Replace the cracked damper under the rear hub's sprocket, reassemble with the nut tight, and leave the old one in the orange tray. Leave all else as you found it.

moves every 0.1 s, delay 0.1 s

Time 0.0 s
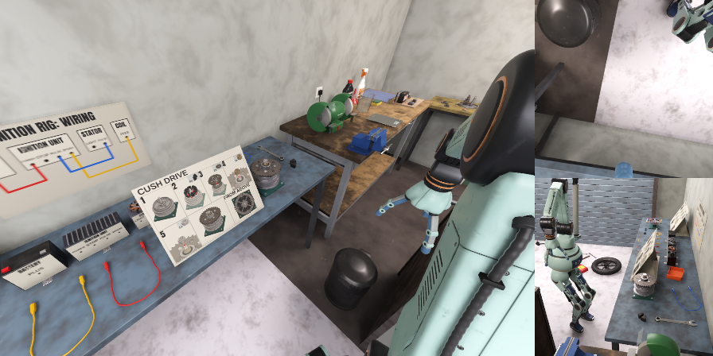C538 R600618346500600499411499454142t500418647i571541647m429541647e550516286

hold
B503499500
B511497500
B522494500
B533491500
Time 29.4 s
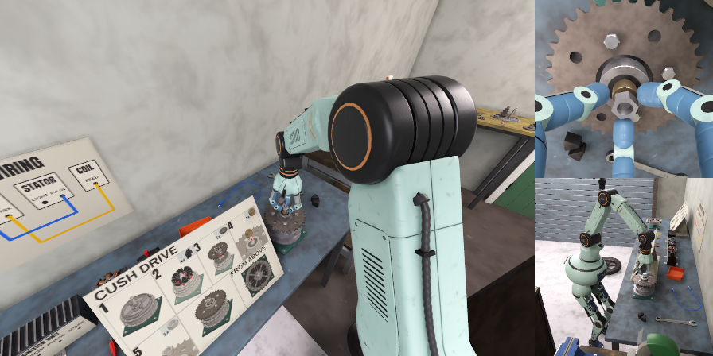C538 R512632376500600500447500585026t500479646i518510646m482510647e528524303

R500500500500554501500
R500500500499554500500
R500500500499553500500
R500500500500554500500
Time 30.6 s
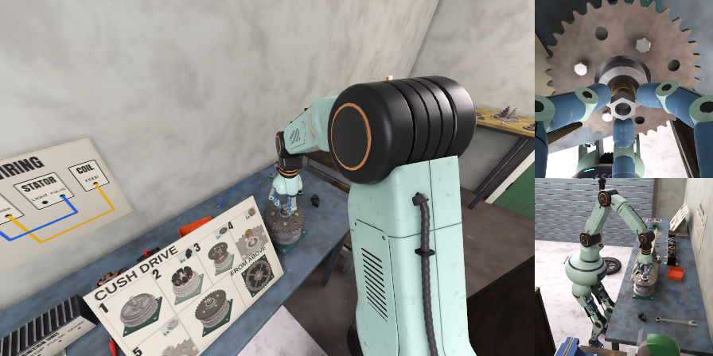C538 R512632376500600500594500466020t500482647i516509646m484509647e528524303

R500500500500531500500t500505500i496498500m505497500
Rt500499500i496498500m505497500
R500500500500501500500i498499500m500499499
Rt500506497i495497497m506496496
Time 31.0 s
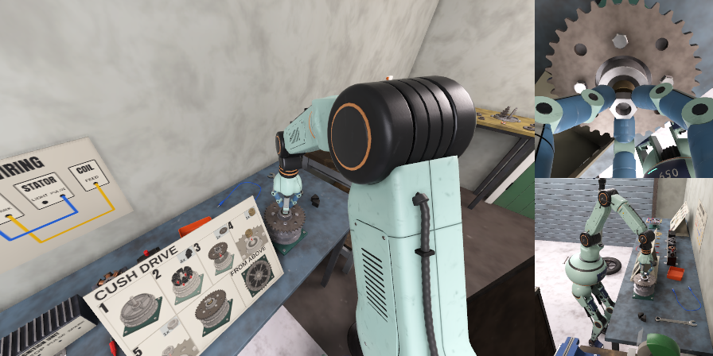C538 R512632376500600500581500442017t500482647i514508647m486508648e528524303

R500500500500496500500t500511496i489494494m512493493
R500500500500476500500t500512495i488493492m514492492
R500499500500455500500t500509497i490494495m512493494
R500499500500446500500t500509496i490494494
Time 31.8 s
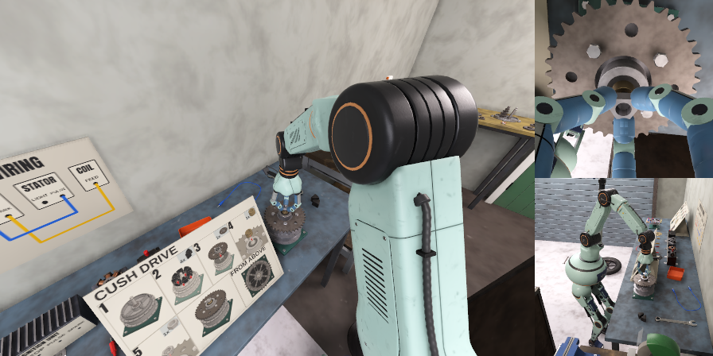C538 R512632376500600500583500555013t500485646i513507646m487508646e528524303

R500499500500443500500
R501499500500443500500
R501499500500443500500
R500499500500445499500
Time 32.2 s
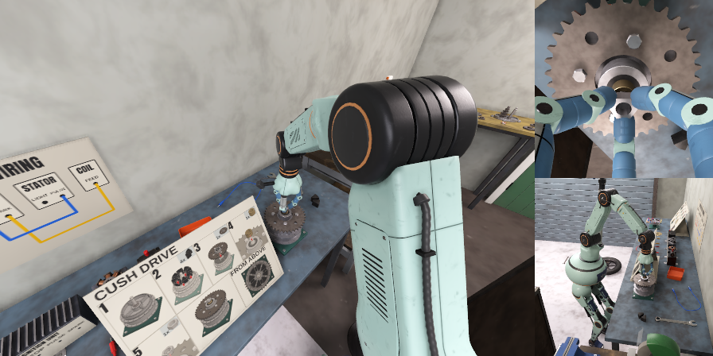C538 R512632376500600500512500599013t500485646i513507646m488508646e528524303

R500499500500444499500
R501499500500443500500
R501499500500445500500
R501499500501445500500
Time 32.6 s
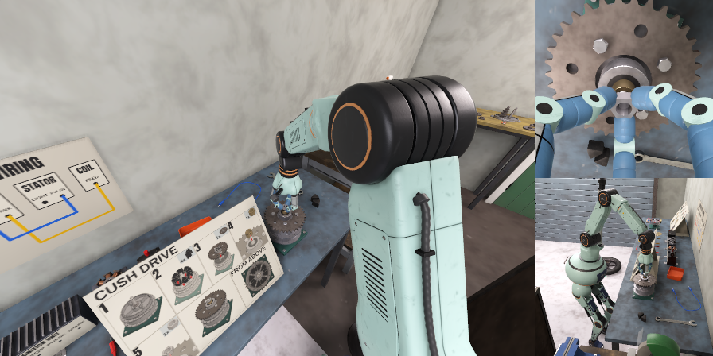C538 R512632376500600500432500574013t500485646i513508646m488508647e528524303

R501499500501445500500
R500499500500444499500
R500499500500443499500
R500499500500444499500
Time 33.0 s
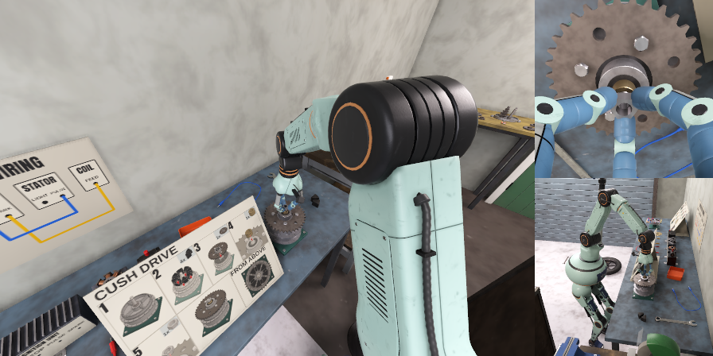C538 R512632376500600500400500497013t500485646i513508646m487508647e528524303

R501499500500444500500
R501499500500445500500
R500499500501445500500
R500499500501444500500
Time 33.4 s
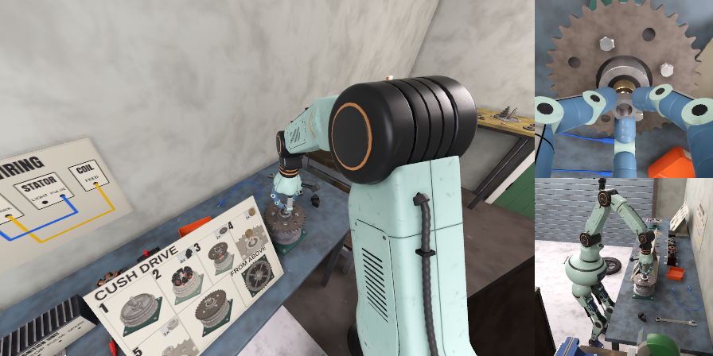C538 R512631376500600500437500423013t500485646i513508646m487508647e528524303

R500498500500449499500
R500495500500468499500
R500492500500488500500
R500490499t500509495i488493493m514493492
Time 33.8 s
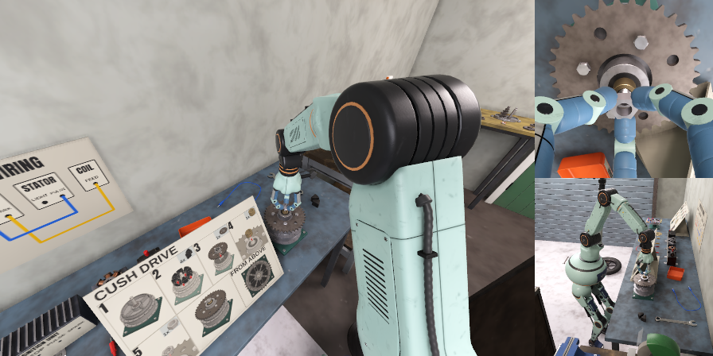C538 R512629376500600500481500402013t500485646i513508646m487508647e529524302

R500491500t500508497i490495495m512494494
R500494500
hold
R500500500t500508496
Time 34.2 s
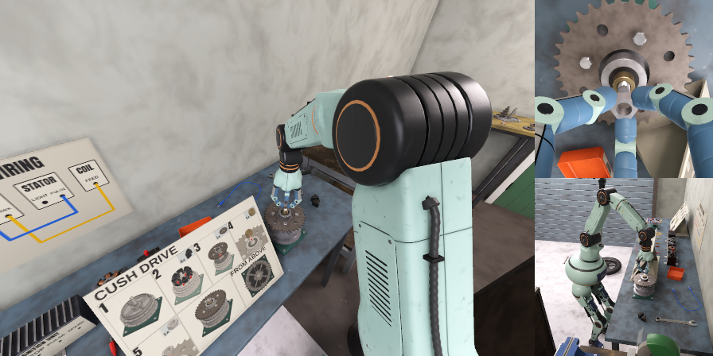C538 R512627376500600500481500402014t500485647i513508646m488509647e529523301

hold
R501499500
R506495501500505500500
R513492503500511500500
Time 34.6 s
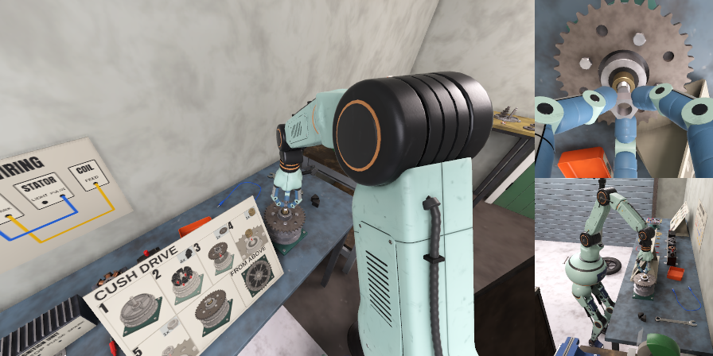C538 R513626376500600500480500402014t500485646i513508646m488509647e529523301

R526494506500516500500
R539498509500520500500
R548500511500523500500
R552500511500525500500t500509496i489495494m512492493
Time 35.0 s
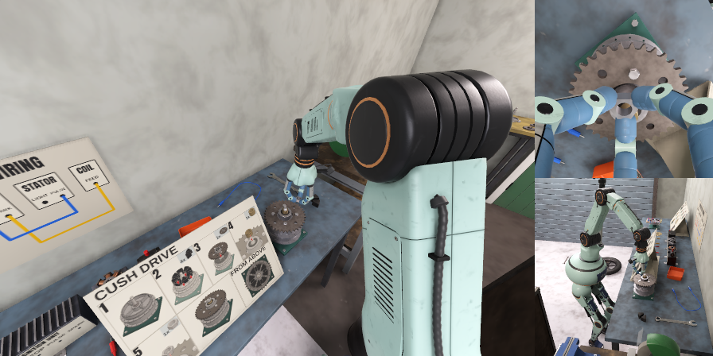C538 R529624380500600500450500413014t500485646i513508646m488509647e534523302

R552500511500525500500
R551501511500525499500t500510495i487494493m513492492
R549507510500527499500t500511494i486493492m515491491
R543515510500529499500i485493492m516491490
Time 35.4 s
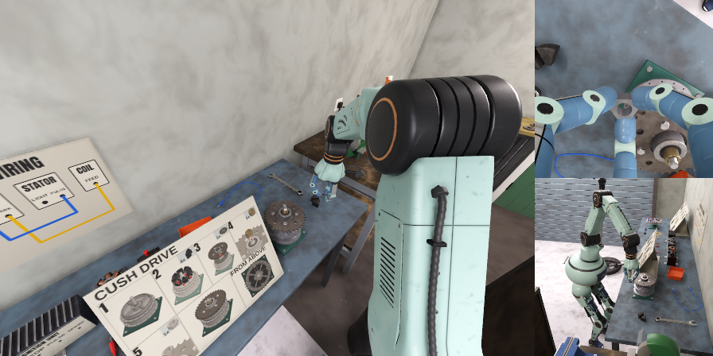C538 R551625385499600500421500439013t500486646i513508646m488509647e541525306

R532530507500530499500t500509495i488494493m513492492
R518542505500529500500t500510495i486493492m515491491
R506549502500527500500t500511495i485493492
R502553501501526499500
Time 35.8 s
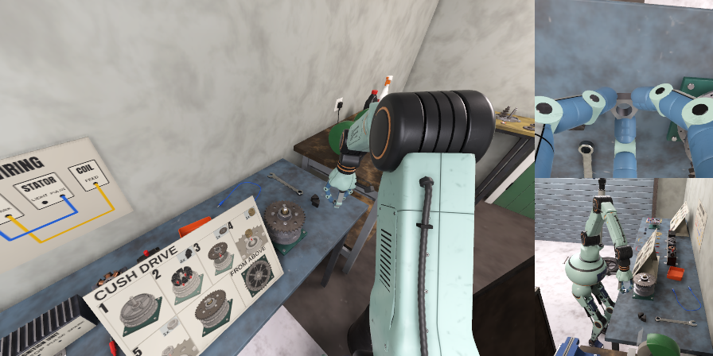C538 R561642387499600499402499480013t500485646i513508646m488508646e546532316

R500552500501524499500
R499547500500523500500
R499537500500518500500
R500528500501512500500
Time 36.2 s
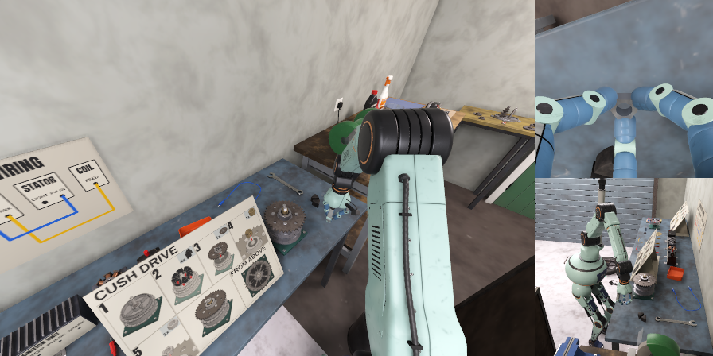C538 R561663387500600499401500513013t500485646i513508646m488508646e547540325

R500519500501506500500
R500513499t500509496i489495494m512493493
R500506500t500503499i496498498m504498498
Rt500499500i501501500m499501500
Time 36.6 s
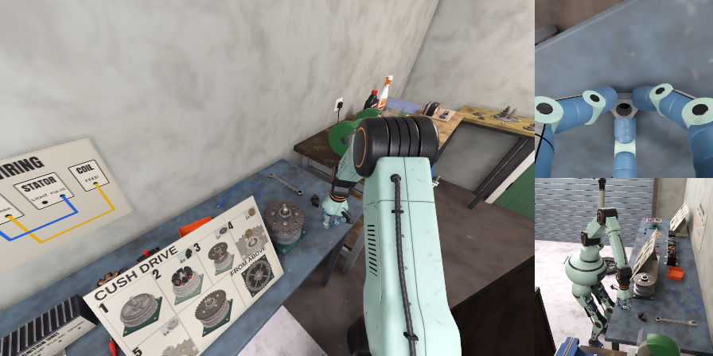C538 R561669387500600500402500519014t500485646i513508646m488509646e547543327

Rt500497500i503502500m497502500
Rt500495500i504502500m496502500
Rt500491500i507504500m492504500
Rt500490500i508504500m491503500
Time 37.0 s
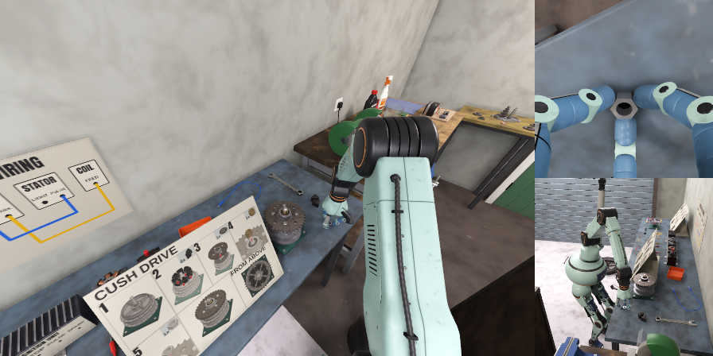C538 R561669387500600500402500519022t500481646i517510646m484511646e547543327

Rt500491501i508504501m492503501
Rm494502501
Rt500501500i499500500m501499500
Rt500507498i492495497m509495497
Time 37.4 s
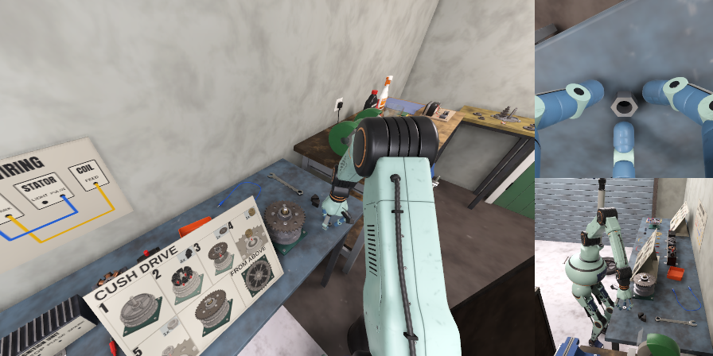C538 R561669387500600500402500519036t500474646i522513646m477513646e547543327

Rt500512496i486492494m515492494
Rt500511496i486492494m514492493
R500499500t500496502i506503503m494503503
R500493500t500493504i509506505m490506505
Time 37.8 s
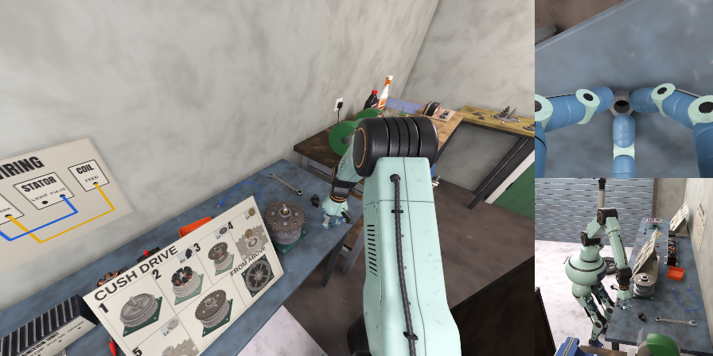C538 R561669387500600500402500518016t500482644i513508643m487508643e547543327

R500484500500501500500t500490504i512507505m487507505
R500474500500504500500t500495501i506504502m494503501
R500466500500506500500t500499500i502501500m499501500
R500458500500508500500t500501499
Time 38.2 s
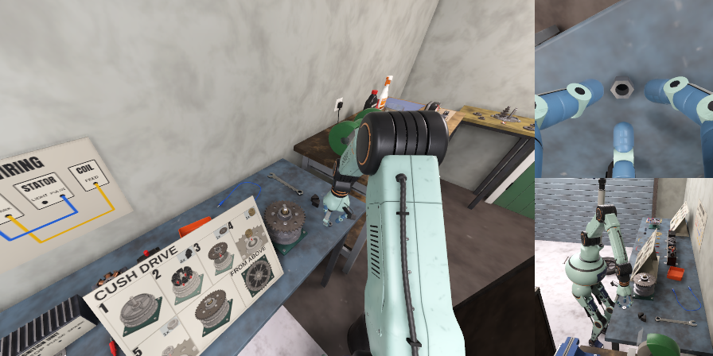C538 R561658387500600500403500523037t500473647i523514647m477513647e546538322

R499452499500509500500
R499449499500509500500
R497451499499509501500
R489453498499511501500
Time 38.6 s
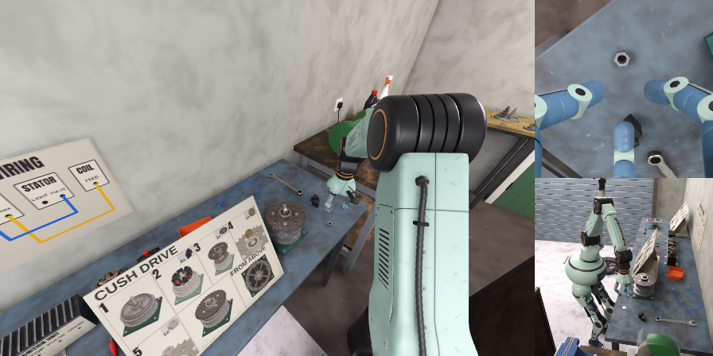C538 R560637387500600501407500537036t500474647i523513647m478513647e545529312

R478458495499512500500
R465470493499511500500
R457483491500511500500
R453493490500510500500
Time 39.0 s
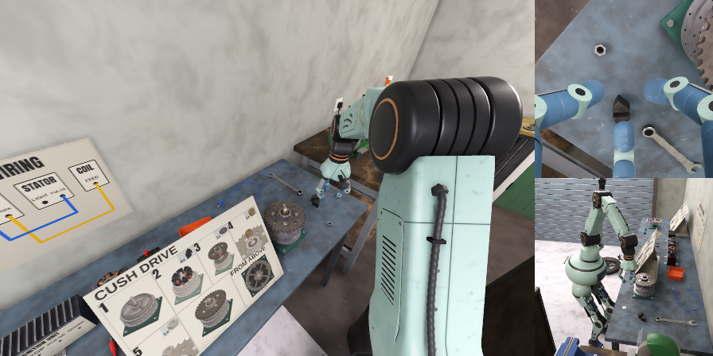C538 R546623384501600501415500553036t500474647i523513647m478513647e539524304

R451498489499510501500
R451500489499509501500
R451500489500509501500
R454502490500509501500
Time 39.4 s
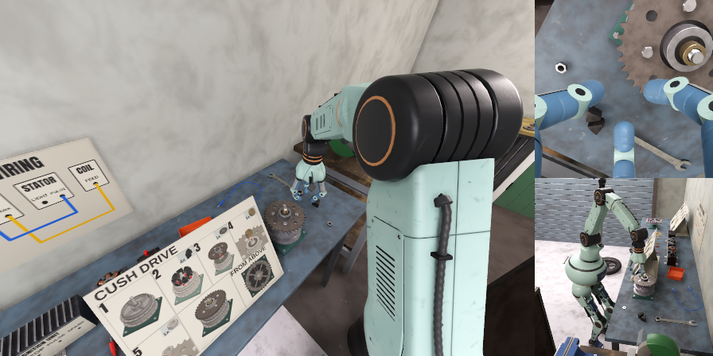C538 R524622379501600500424500565036t500474647i523513647m478513647e533522300

R460506492500508501500
R474510495500506501500
R489512498500504501500
R496508499
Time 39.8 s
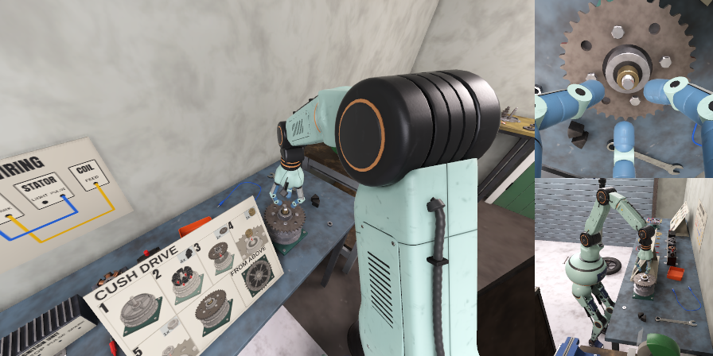C538 R512626376500600500430500572036t500474647i523513647m478513647e529523300

R499503500500501501500
hold
hold
R501507500
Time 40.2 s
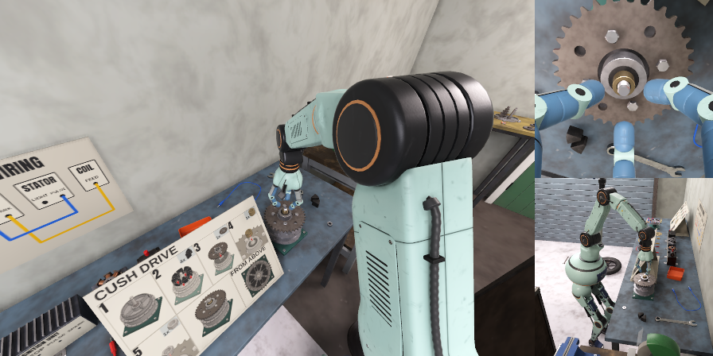C538 R512627376500600500431499573036t500474647i523513647m478513647e529523300

R500514500499500499500
R500516500
R500515500500500500500t500506500i494497500m506496500
R500513500t500512500i489494500m511493500
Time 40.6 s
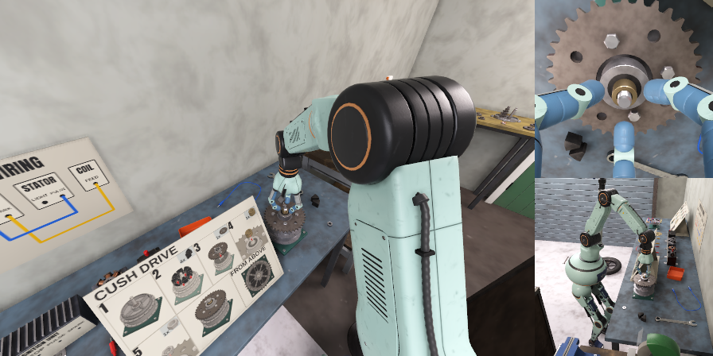C538 R512633376500600500431501573034t500475647i522513647m479513647e528525303

R500510500t500512500i489493500m511493500
R500505500t500502499i497498498m504498498
Rt500504497i493496495m507496495
Rt500508495i488493492m512494492
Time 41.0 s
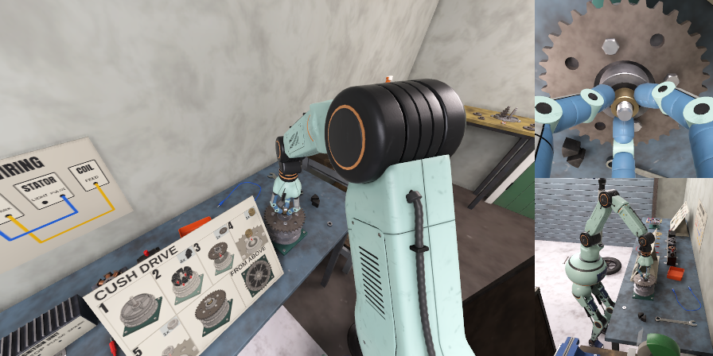C538 R512636376500600500431500573018t500483646i516509646m485508647e528525305

Rt500511495i486492493m514493493
R500499500m513493494
R500492500
R500485500t500509496
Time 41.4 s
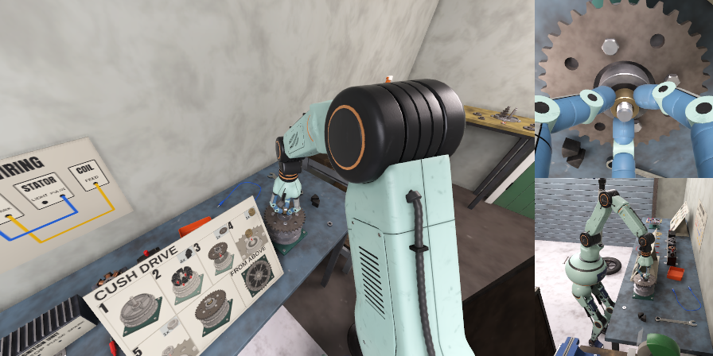C538 R512635376500600500431500573016t500484646i515509646m486508646e528525304

R500479500
R502477500
R509480502
R518483507
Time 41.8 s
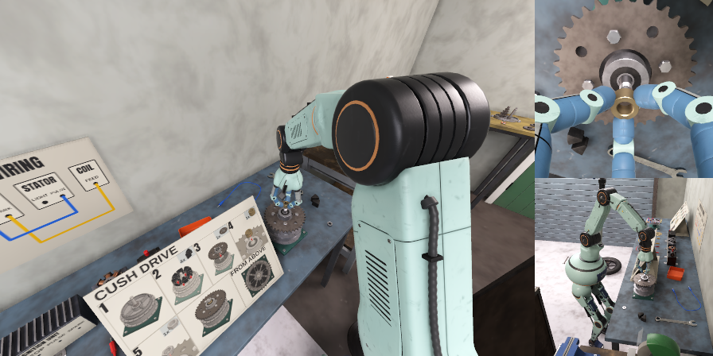C538 R514625377500600500431500573016t500484646i515509646m486507646e529523300

R531490512
R543497515
R550500518
R551500518
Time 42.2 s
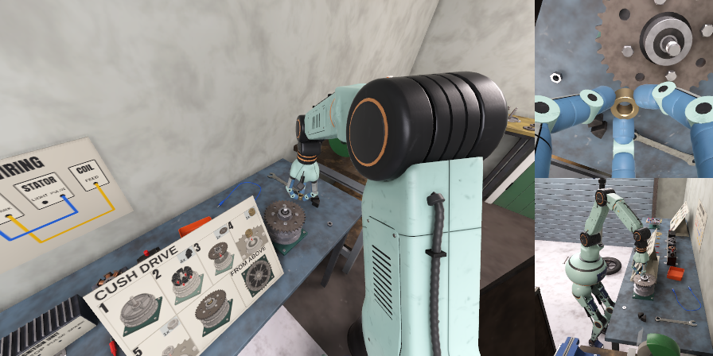C538 R531623383500600500431500573016t500484646i515509646m486507646e534524303

R552500518
R552500518
R550500518
R550501518
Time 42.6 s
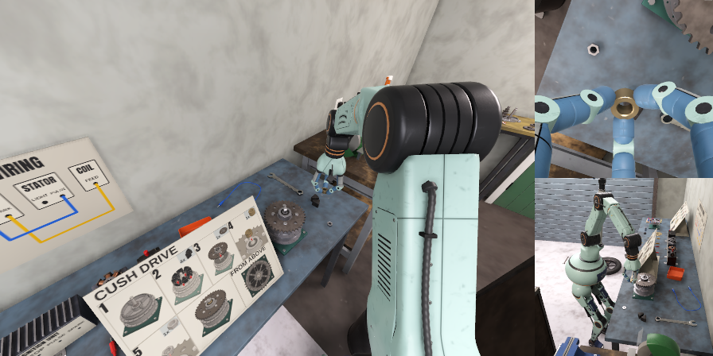C538 R554623391499600499431500573016t500484646i515509646m487507646e543528311

R547507517
R543516516
R530531511
R516544506
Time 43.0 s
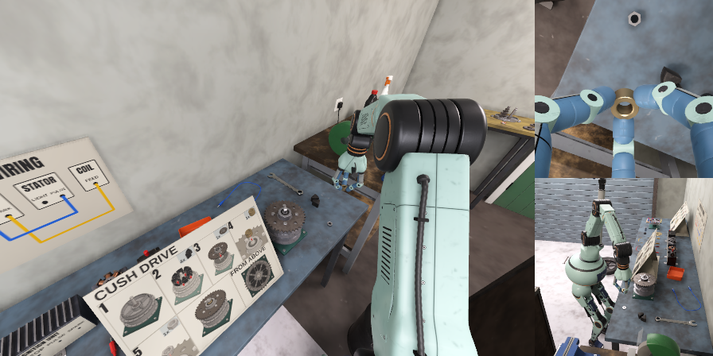C538 R572630397499600499431500573016t500484646i515509646m487507646e551536319

R506550502
R501553500
R500553500
R500550500
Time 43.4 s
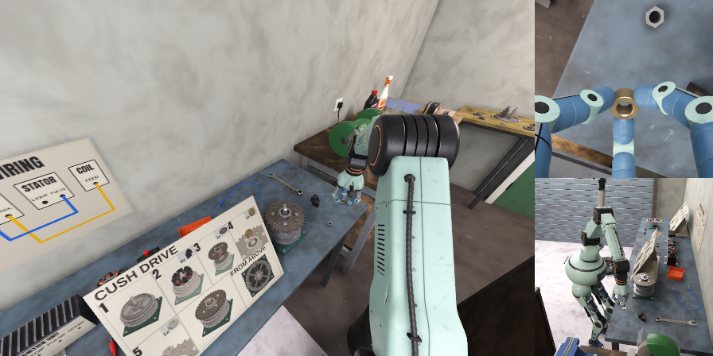C538 R574653398500600499431500573016t500484646i515509646m487507646e553544327

R499539500
R499529500
R500520500
R500513500t500507497i490494495m509495495
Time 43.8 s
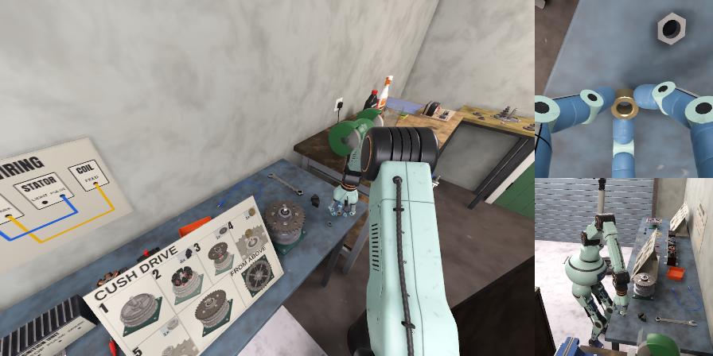C538 R573666398500600499431500573016t500484646i515509646m487507646e554550332

R500507499t500502499i497498499m503498499
Rt500499500i501501500m499501500
Rt500497500i503502500m497502500
Rt500495500i504503500m496502500
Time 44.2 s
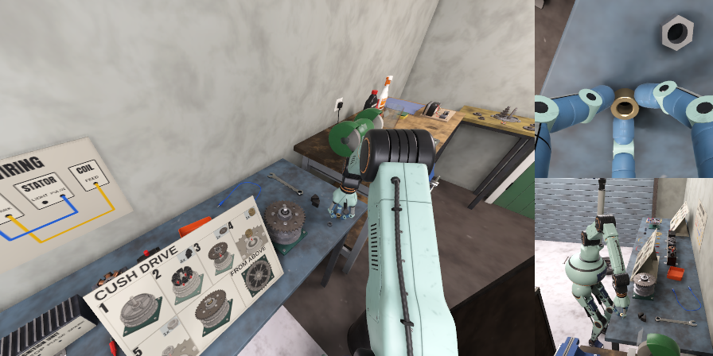C538 R574669398500600500431500573020t500482646i517510647m485509647e554551333

Rt500492500i506503500m493504500
Rt500495500i504503500
Ri503502500
hold
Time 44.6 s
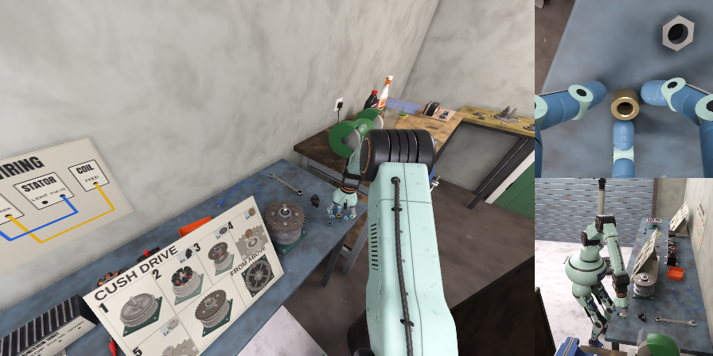C538 R574669398500600500431500573033t500476646i522513646m478512646e554551333

Rt500500501
Ri499500500
Ri499500500
hold
R500499500t500499500
R500492500
R500483500t500494500i505502500m495503500
R500471500t500488500i511506500m490506500
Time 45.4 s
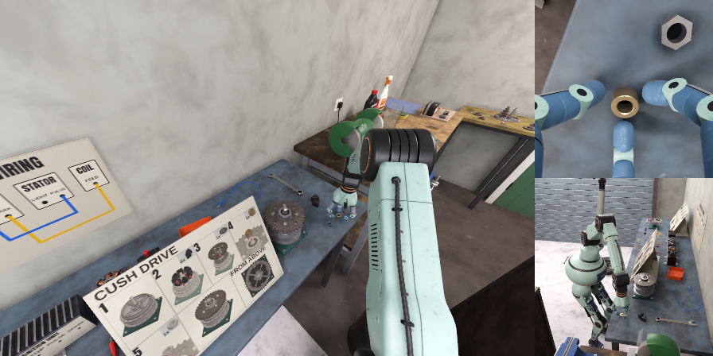C538 R573666398500600500431500573034t500475647i522513646m478513647e554549331

R500460500
R500452500
R499447499
R496447498
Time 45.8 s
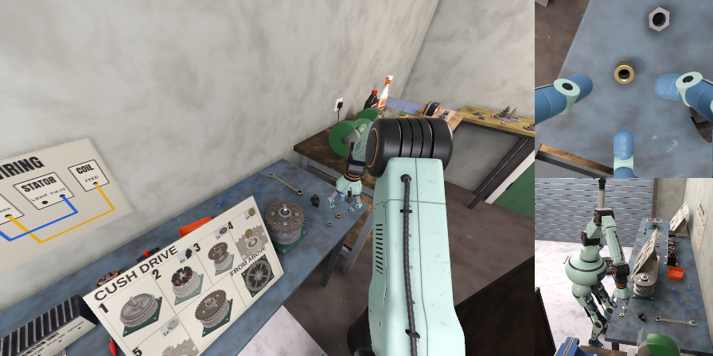C538 R573648398500600500431500573057t500463647i532518646m468518647e552540324

R490448497
R476457492
R464469487
R454481484
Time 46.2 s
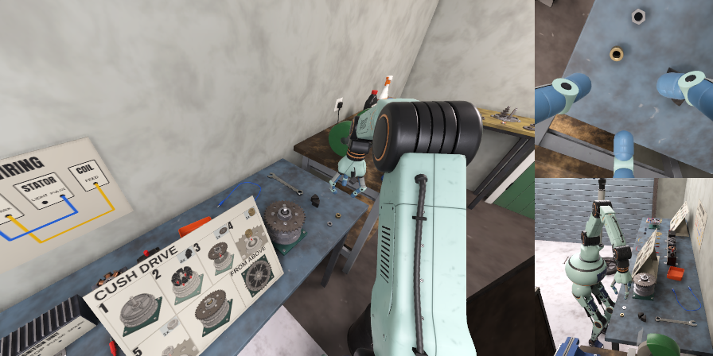C538 R566627395500600500431500573058t500463647i532519646m468518647e546531314

R450493482
R447499482
R448500482
R448500481
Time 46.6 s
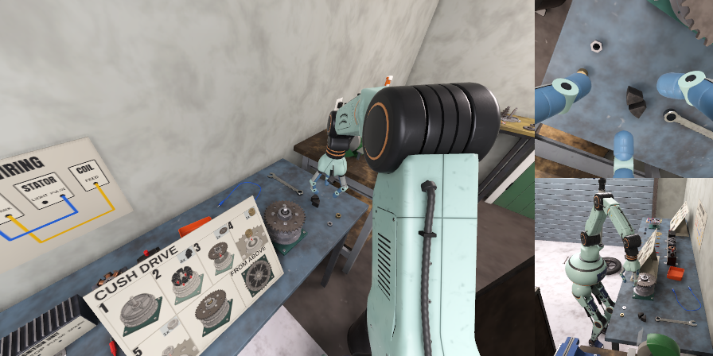C538 R547623389501600500431500573058t500463647i532519646m468518647e540526308

R448500481
R449501482
R453502484
R463508487
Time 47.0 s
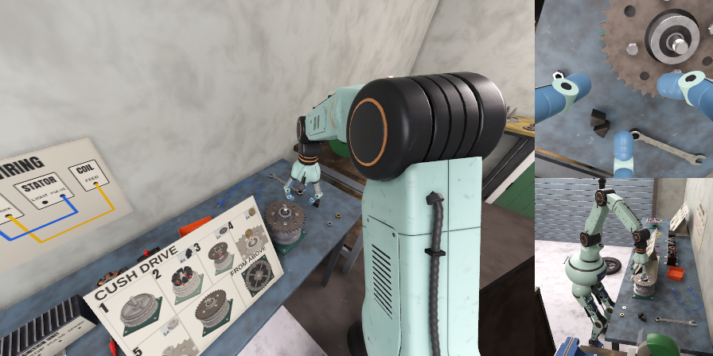C538 R524624380501600500431500573058t500463647i532519646m468518647e532523302

R477515492
R489520496
R497519499
R500512500
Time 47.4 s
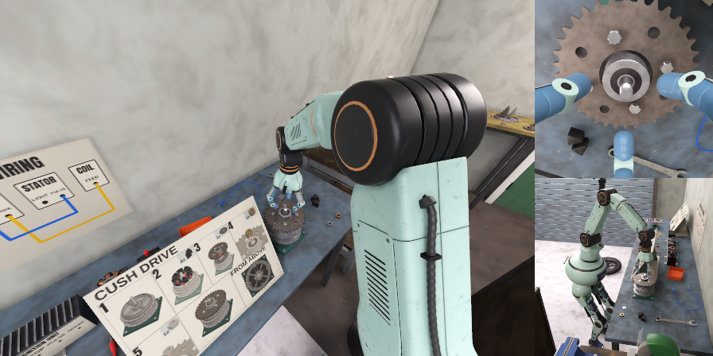C538 R512630376501600500431501573058t500463647i532519646m468518647e528524303

hold
hold
hold
R500505501
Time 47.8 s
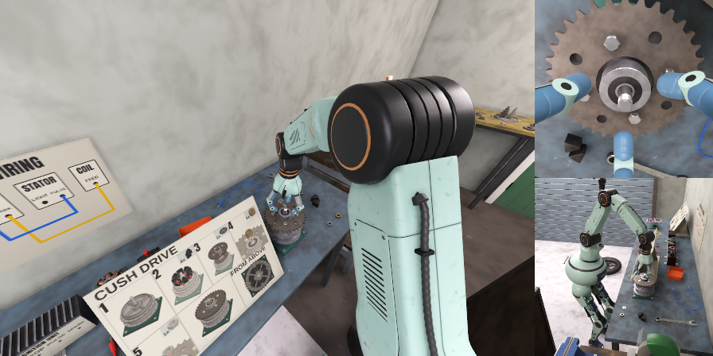C538 R512632376500600500431500573058t500463647i532519646m468518647e528524303

R500511501
R499512500
R500511500
R500509500
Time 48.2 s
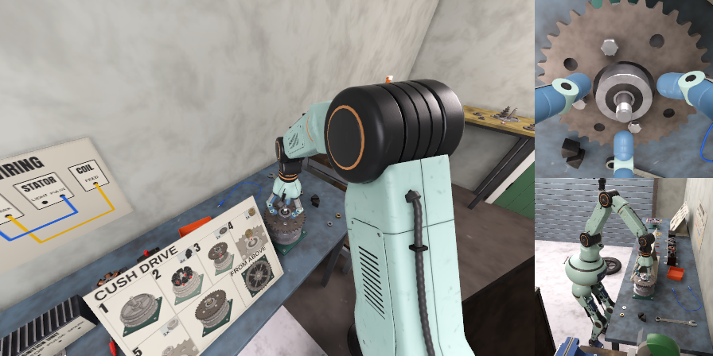C538 R512637376500600500431500573058t500463647i532519646m468518647e528526305

R500507500t500506500i495497500m505497500
R500505500t500512500i490494500m510494500
Rt500513500i490494500m510494500
Rt500510500i490494500m511494500
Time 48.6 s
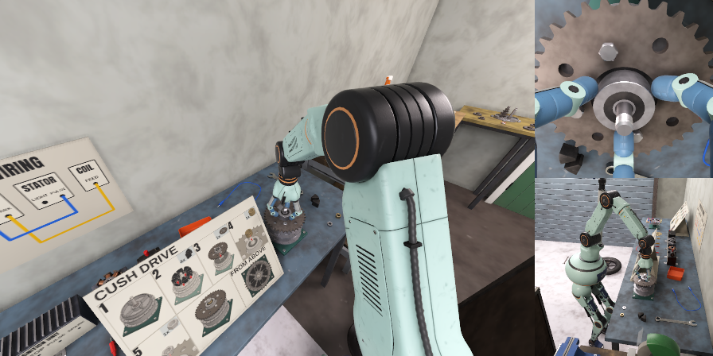C538 R512639376500600500431500573044t500470648i527516647m474515647e527526306

Rt500507497i492495497m508496497
Rt500519491i477486488m523487488
Rt500530483i465479475m535480475
Rt500533482i462478473m537478473
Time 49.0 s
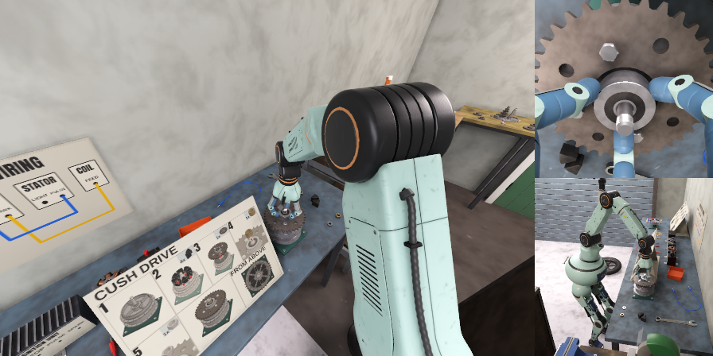C538 R512639376500600500431500573041t500472647i526515647m475514647e527526306

R500495500m537479474
R499490500t500531483
R500486500i463477474m537480474
R500484500
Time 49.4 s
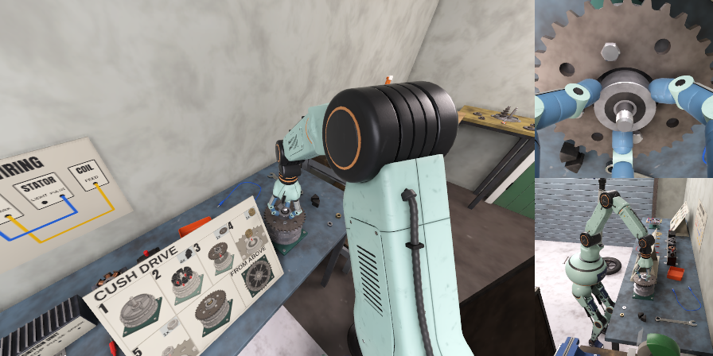C538 R512637376500600500431500573040t500473646i525516647m475513646e528526305

R500481500
R500476500
R500474500
R500474499
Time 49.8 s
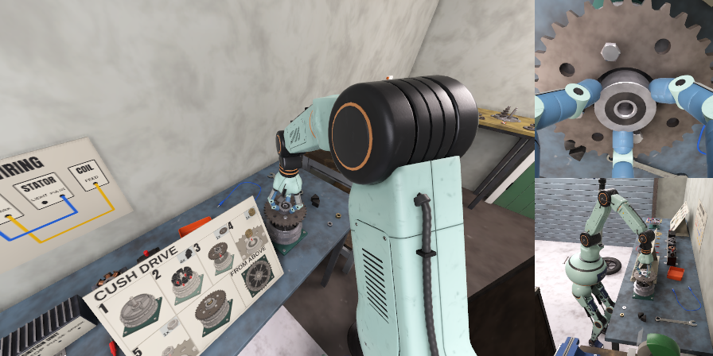C538 R512629376500600500431500573040t500473646i525516647m476513646e529523301

R500473499m537481474
R500470500
R500475499
R500481500
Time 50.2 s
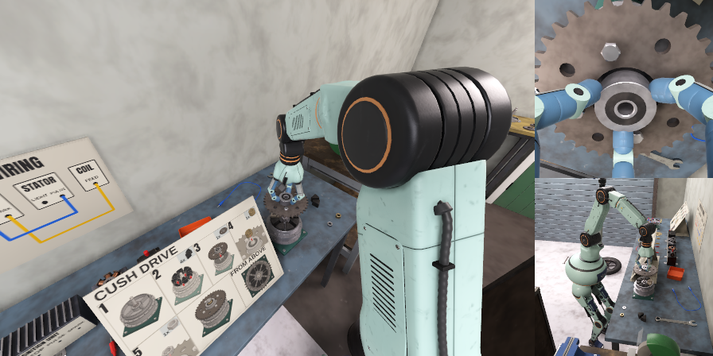C538 R512618376500600500431500573040t500473646i525516647m476513646e530521297

R500488500i464476474
R500494500
hold
hold
hold
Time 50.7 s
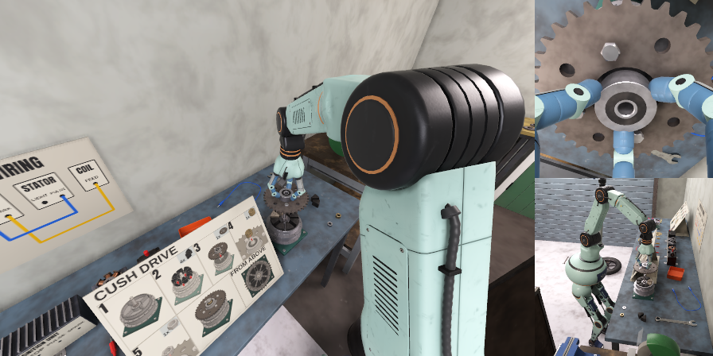C538 R512616376500600500431500573040t500473646i526515647m476514646e530521297

hold
R500498499t500530484m537481474
hold
R500497499
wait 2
R501495507
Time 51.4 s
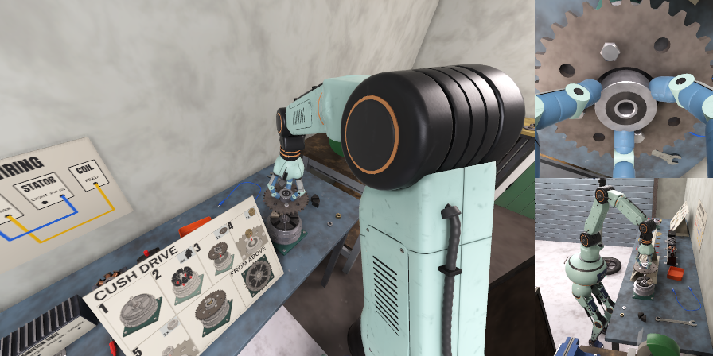C538 R512616376500600500431500573040t500473646i526515647m476514646e530521297

R501494517501501501500
R502496529500503501500
R503497539500504500500
R504497546500504500500
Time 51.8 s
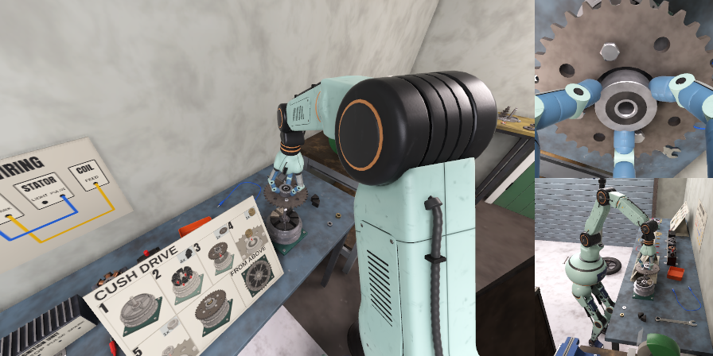C538 R513615386500600500433500575040t500473646i527515647m477514646e529526306

R504497548501504500500
R504497548501504500500i462477473m537481475
R503499547501504500500
R503508543501505500500
